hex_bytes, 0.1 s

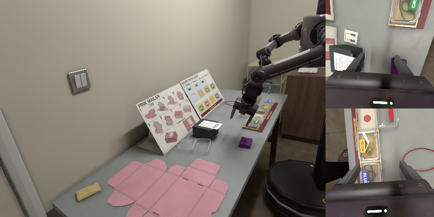R 652 490 1395, -26 91 -34, -80 0 61, 102. L 366 501 1000, -17 92 35, 78 34 -53, 78. Base. Camera 605, -4 36 93, 99 11 0

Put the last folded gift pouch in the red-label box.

8047FE80180080080011E6DF8447E97877AF7D54B2800800800
